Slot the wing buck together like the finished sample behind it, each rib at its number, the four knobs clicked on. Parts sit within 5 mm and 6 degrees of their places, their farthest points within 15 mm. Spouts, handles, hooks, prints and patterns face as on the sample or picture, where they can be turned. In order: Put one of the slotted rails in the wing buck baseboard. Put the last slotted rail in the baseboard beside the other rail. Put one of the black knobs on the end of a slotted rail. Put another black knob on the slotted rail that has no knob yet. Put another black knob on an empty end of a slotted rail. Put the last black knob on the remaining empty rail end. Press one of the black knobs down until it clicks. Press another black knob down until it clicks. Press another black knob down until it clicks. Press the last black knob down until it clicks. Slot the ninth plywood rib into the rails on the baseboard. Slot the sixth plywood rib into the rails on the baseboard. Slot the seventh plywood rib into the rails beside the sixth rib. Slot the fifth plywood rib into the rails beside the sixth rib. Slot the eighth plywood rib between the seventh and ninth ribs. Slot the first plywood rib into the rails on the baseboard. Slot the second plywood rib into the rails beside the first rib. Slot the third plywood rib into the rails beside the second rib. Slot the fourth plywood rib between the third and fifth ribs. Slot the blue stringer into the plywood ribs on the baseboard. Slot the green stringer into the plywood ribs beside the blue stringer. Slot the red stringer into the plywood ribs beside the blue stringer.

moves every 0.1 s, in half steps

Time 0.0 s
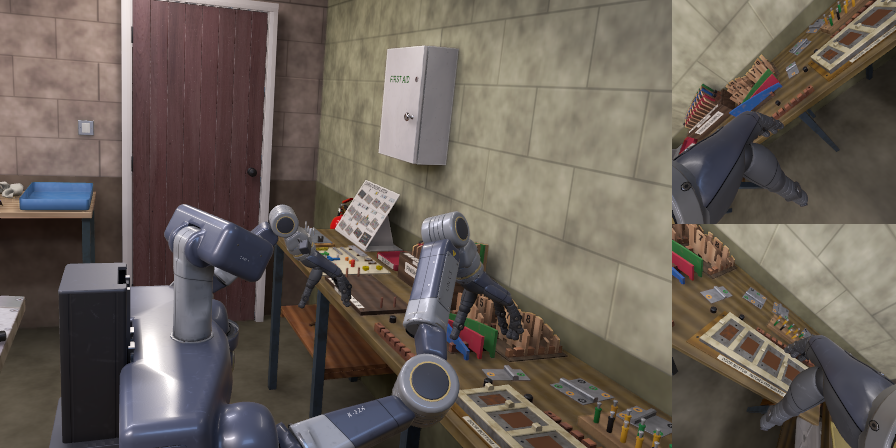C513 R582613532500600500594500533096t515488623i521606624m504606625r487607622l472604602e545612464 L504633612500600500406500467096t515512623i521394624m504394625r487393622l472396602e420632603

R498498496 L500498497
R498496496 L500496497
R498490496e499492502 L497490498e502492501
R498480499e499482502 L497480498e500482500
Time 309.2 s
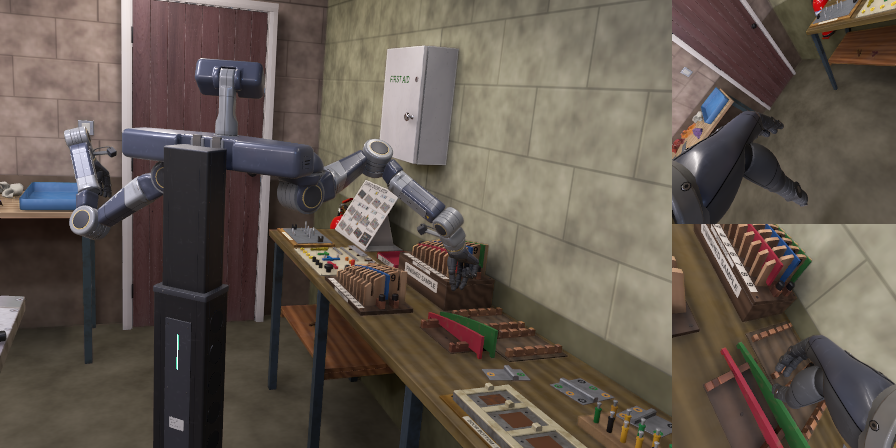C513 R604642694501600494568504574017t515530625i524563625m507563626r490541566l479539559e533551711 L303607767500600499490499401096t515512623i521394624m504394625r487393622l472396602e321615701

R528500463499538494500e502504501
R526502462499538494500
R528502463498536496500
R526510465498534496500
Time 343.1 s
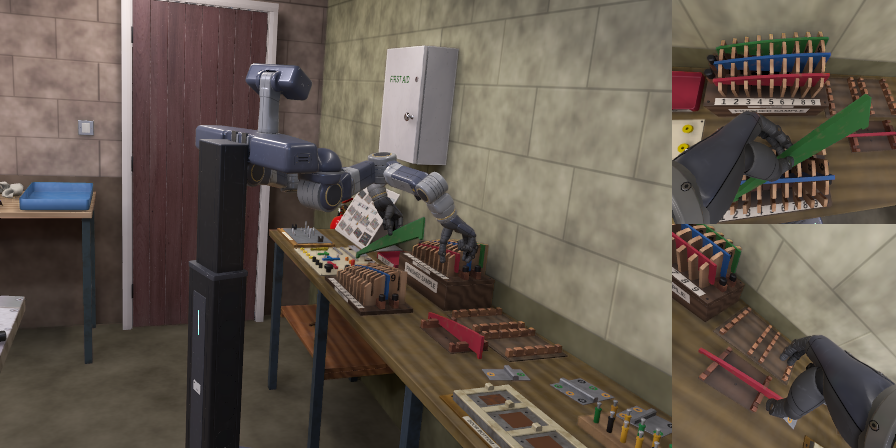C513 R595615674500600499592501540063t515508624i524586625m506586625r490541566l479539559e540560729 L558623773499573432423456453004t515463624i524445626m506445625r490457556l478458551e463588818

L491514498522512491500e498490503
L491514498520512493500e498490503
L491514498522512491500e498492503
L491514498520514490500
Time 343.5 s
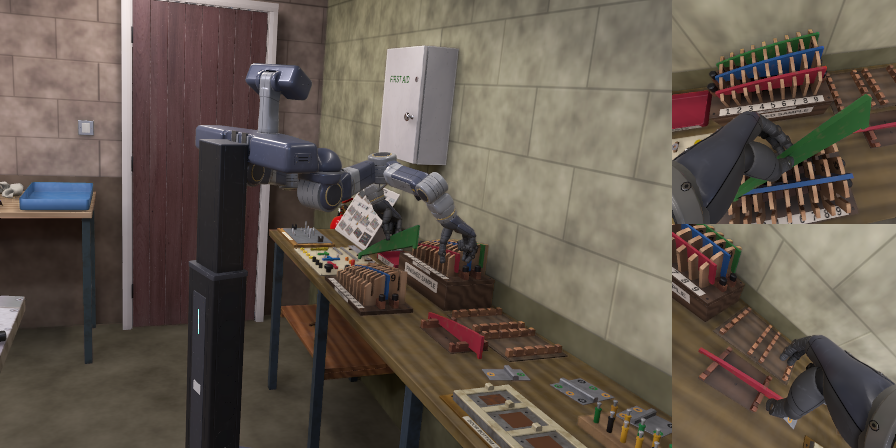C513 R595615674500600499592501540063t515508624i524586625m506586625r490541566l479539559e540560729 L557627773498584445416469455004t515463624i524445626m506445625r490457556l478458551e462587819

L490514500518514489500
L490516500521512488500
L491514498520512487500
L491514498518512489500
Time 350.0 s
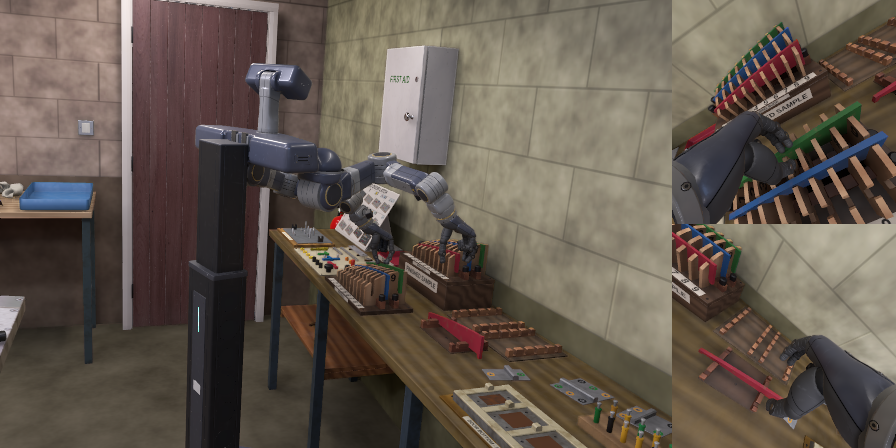C513 R595615674500600499592501540063t515508624i524586625m506586625r490541566l479539559e540560729 L551648770507598483406501466017t515469624i524437626m506437626r490460566l479461560e459594818

L497520500
L497518498
L496516499
L496516499
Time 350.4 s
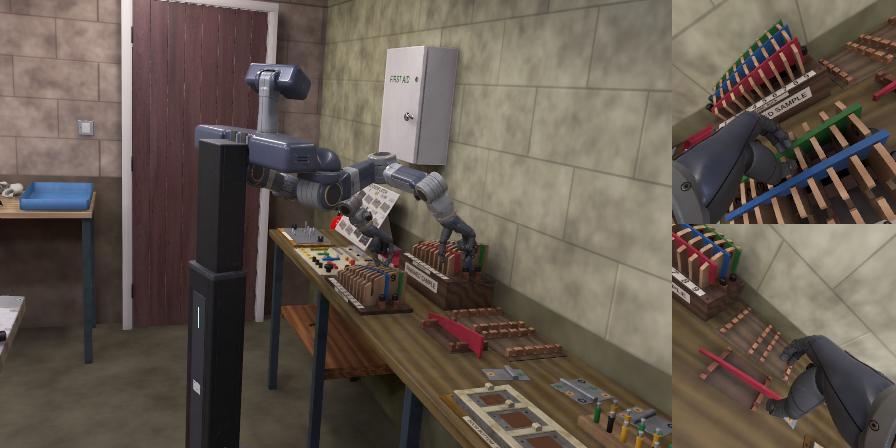C513 R594615674500600499592500540063t515508624i524586625m506586625r490541566l479539559e540560729 L551649770508598483406502466016t515469624i524438625m506438625r490460566l479461560e459595818

Lm500498500
hold
Li500498501m500497501
hold
Li500497501
hold
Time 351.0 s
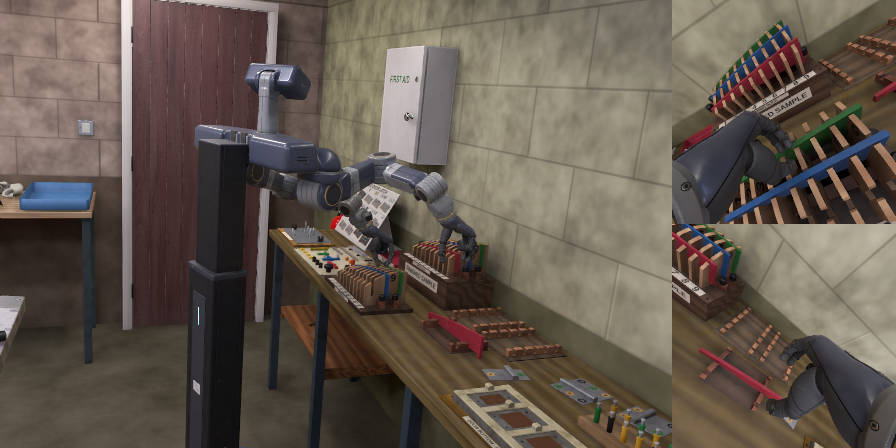C513 R594615674500600499592501540063t515508624i524586625m506586625r490541566l479539559e540560729 L551649770508598483406502466016t515469625i524438625m506437625r490460566l479461560e458596818

Li500497501
R498488499t500508500i500491500m501492500 L496504499
R498472499t500512500i500488500m501488500 L496484499i500496501m500498502
R503488502500502497500t500512500i500488500m500488500 L496458499i500497501e508470506
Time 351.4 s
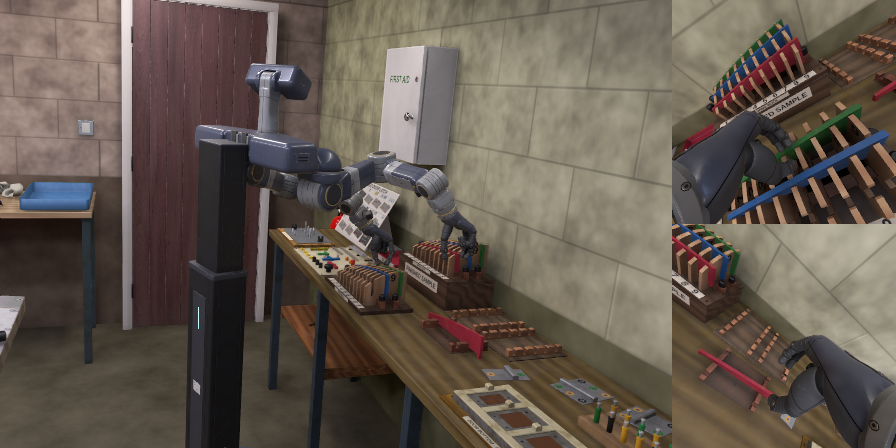C513 R595612674500600499592500540046t515516624i524577625m507577625r490541566l479539559e540559729 L551647770507598483406500466019t515469625i524435626m506435626r490460566l479461560e459595818

R510534503499502494500t500510500i500488500m500488500e495516506 L497436498i500501500m500501500e507460508
R513574502496504492500t500510500i500488500m500489500e498538509 L493430500e503462510
R514590501496504492500t500509500i500495500m500493500e497552510 L488428503e500462507
R516594502496504492500t500503500i500495500m500495500e497558508 L472432514502498501500m500501499e481464516
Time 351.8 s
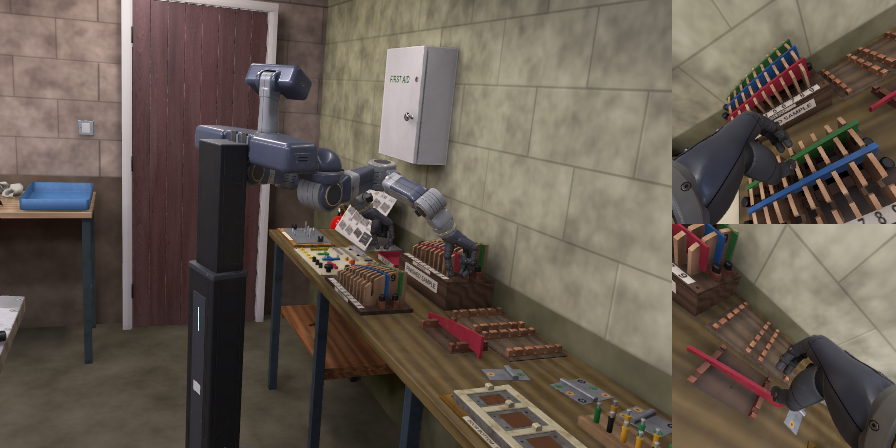C513 R599628675505600497593497537023t515528625i524566625m506565625r490541566l479539559e540566730 L549632771507598483406500466017t515469624i524437626m506437626r490460566l479461560e459586820

R516594505496504492500t500504500m500497500e495560506 L450442527502494501500e458468523
R515592506494504491500t500503499i500497499m500499499e494562505 L428458536503492500500e436476525
R514590505496504489500t501511497i499494498m500495498r500500498l500501498e492560501 L412474544503492500500e415488527
R512584504496502492500t500503499i500498500m500499500r500499500l500501500e493556500 L401484549503490502500e403494523
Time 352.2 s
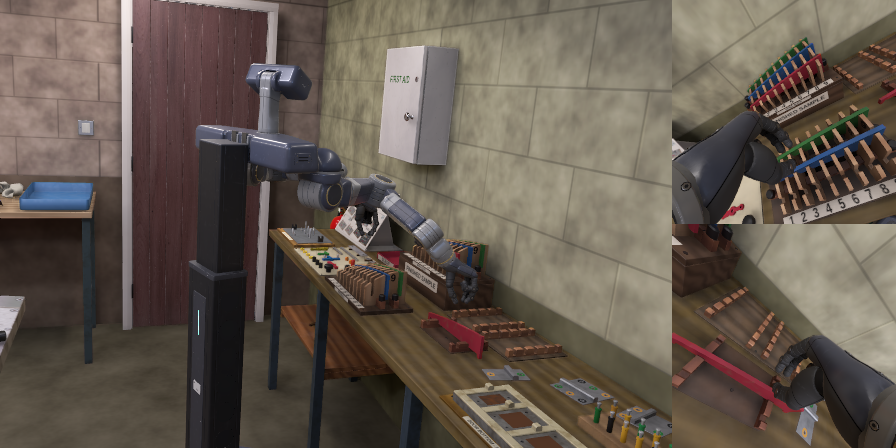C513 R603649676511599493593492535012t516534623i523560624m506561624r490541565l479539558e539579731 L533624780508599485408501460017t515469624i524437626m506437625r490460566l479461560e445581826

R510572503498502493500t500508498i499496499m500496499r500500499l500500499e492550497 L401488549503490502500e398494516
R507554500498502496500t501513496i499494498m499494498r500500497l500500498e494538498 L404488548503490502500e391494506
R503536500t499496502i500503501m500502501r500500501l500499501e494524498 L404488548503490502500e388496499
R500520500500500497500l500500502e498514499 L404488548502490504500e382496487
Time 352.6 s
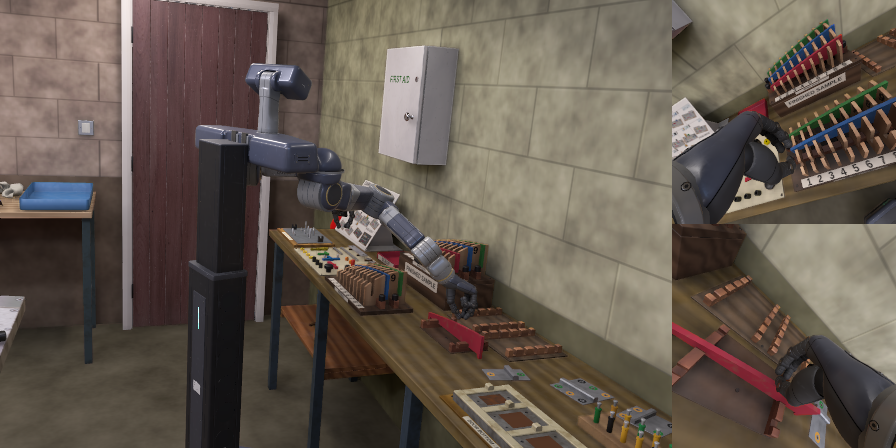C513 R604659677513599492593490534006t516538623i523559624m506560624r490540564l479539558e538587730 L511621791507599488412501453017t515469624i524437626m506437625r490460566l479461560e421580827

R498508499t499489503r500500502l500500502 L403488550502490504500e382496474
Rr500500501 L403488550503490502500e377496461
L404488548503490502500e378498449
L405488547503490502500e381502436
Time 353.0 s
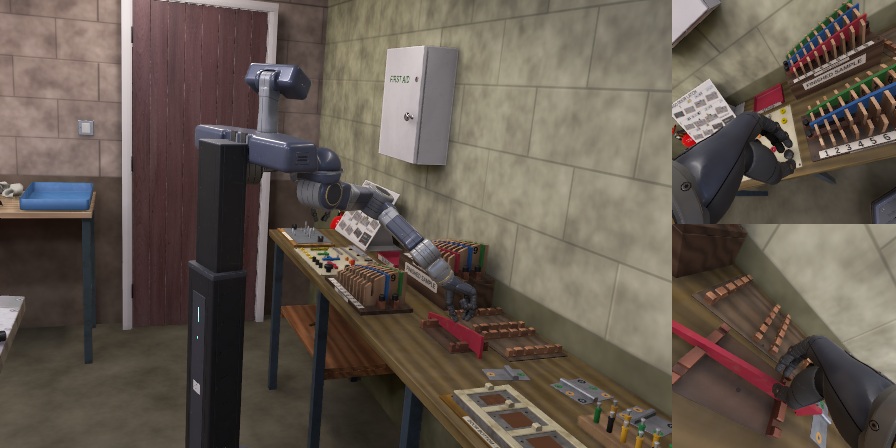C513 R604660677514599492593490534017t515531624i523563626m506563625r490540566l478539559e538588730 L490619802507599491416501446017t515469624i524437626m506437625r490460566l479461560e393579819

L404488548503490502500e391504421
L404488548502488501500e395506409
R500500497 L404488548502488501500
L413488543502490504500
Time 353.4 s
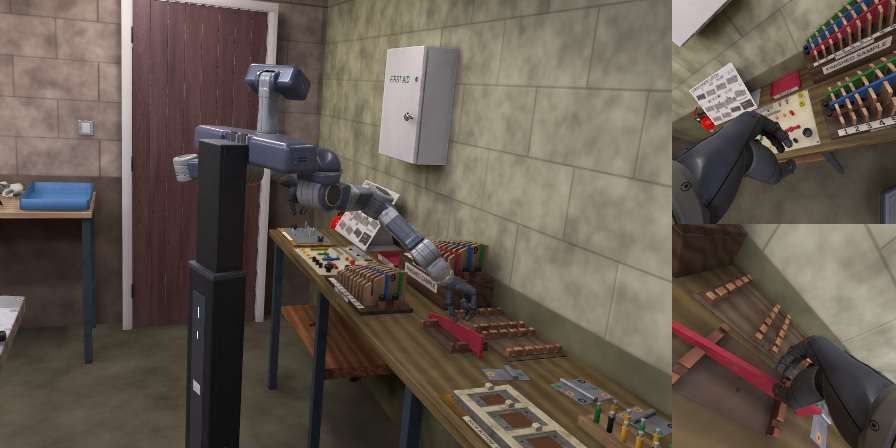C513 R604660676514599492593490534017t515531624i523563626m506563625r490540566l478539559e538588730 L469616813506600493421501439017t515469624i524437626m506437625r490460566l479461560e370581799

L432490534502494504500e470554443
L447492528503496502500e511620466
L450494527502494501500e536640475
L434492535500492503500e552630474
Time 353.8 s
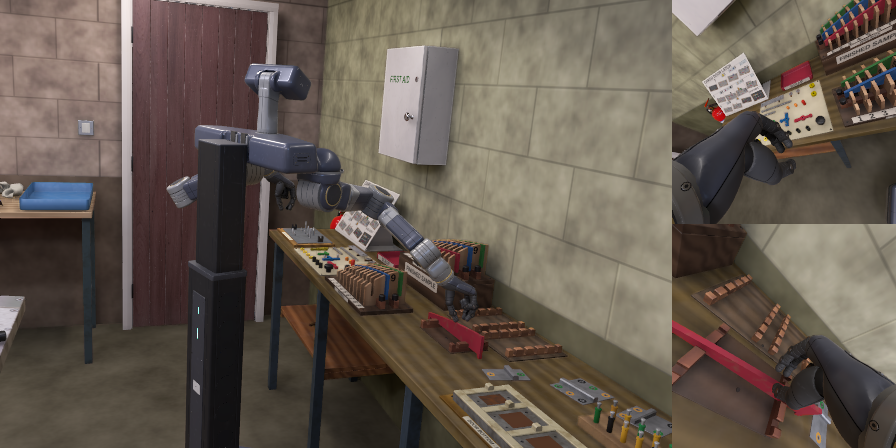C513 R605660677514599492593490534017t515531624i523563626m506563625r490540566l478539559e538588730 L457614820506600495423501436017t515469624i524437626m506437625r490460566l479461560e369602788

L413490543502490504500e555608473
L404488545502490504500e546576479
L403488547502490504500e533544490
L404488548502488504500e521524498
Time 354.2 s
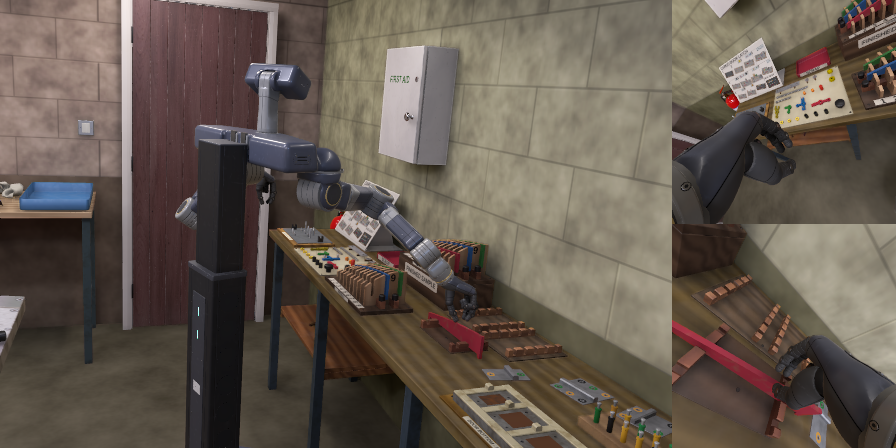C513 R604660676514599492593490534017t515531624i523563626m506563625r490540566l478539559e538588730 L436612831505600497428501430017t515469624i524437626m506437625r490460566l479461560e378620783

L404488548502488504500e510510503
L404488548502490504500e502498507
L404488548504490505500e497490510
L406486549504488505500e493486512
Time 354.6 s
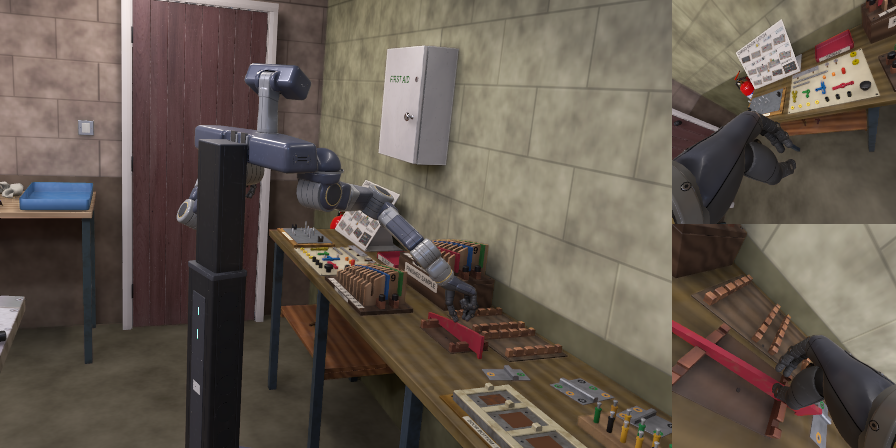C513 R604660677514599492593490534017t515531624i523563626m506563625r490540566l478539559e538588730 L415610842503600499434501425017t515469624i524437626m506437625r490460566l479461560e379621783

L407486548502488504500e489480514
L415488544502490504500e491480516
L425490537502492504500e494482515
L445492527
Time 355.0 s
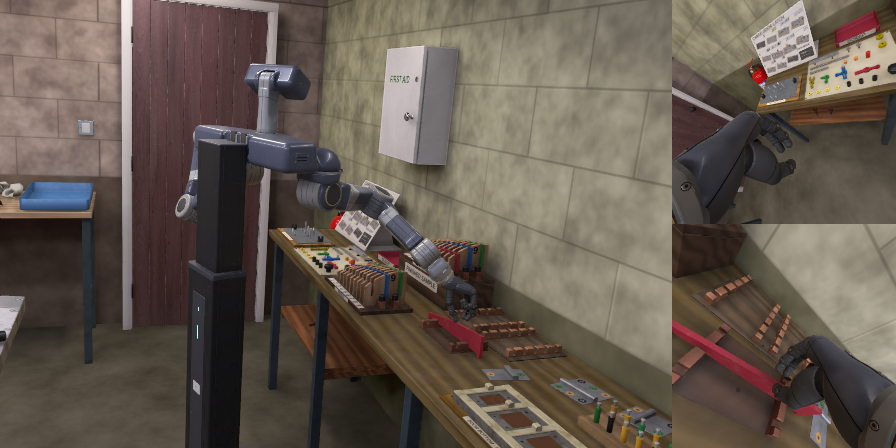C513 R604660677514599492593490534017t515531624i523563626m506563625r490540566l478539559e538588730 L397607852501600499439500420017t515469624i524437626m506437625r490460566l479461560e377617786

L465494516502496501500
L482496507
hold
L500496497502500501500
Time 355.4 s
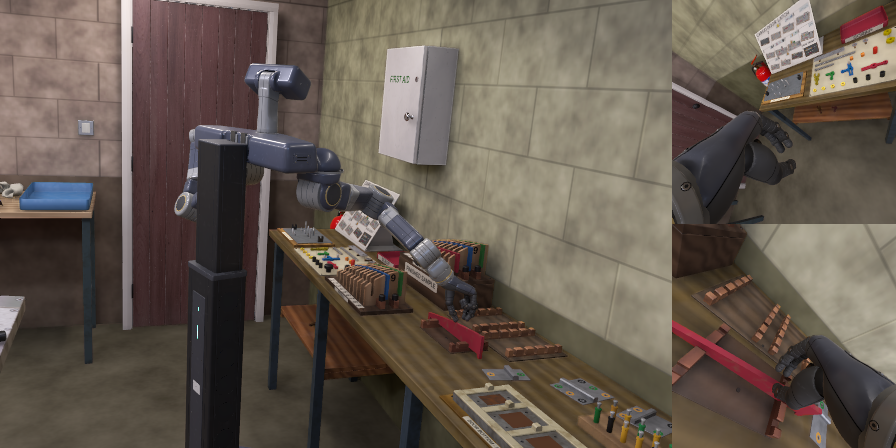C513 R604660677514599492593490534017t515531624i523563626m506563625r490540566l478539559e538588730 L394607853501600500441500420017t515469624i524437626m506437625r490460566l479461560e376615787

hold
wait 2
L501500496
R501500496 L502500494
hold
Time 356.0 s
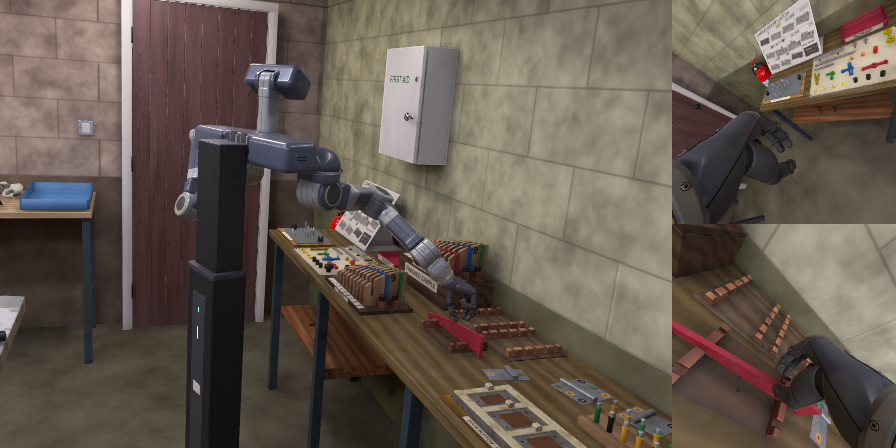C513 R604660676514599492593490534017t515531624i523563626m506563625r490540566l478539559e538588730 L394607853500600500441500420017t515469624i524437626m506437625r490460566l479461560e377615787

hold
hold
R500510497
R501518496
